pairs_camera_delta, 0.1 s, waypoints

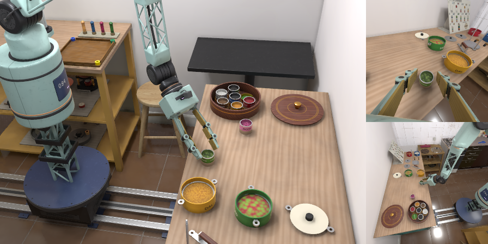R 84 99 1439, 50 86 -7, -79 42 -46, 68. Camera 1050, -4 -78 -63

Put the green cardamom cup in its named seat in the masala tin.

position x=+0 y=+1 z=+0 rotation rx=+0.0 ry=-0.1 rz=-0.2 grip=-20
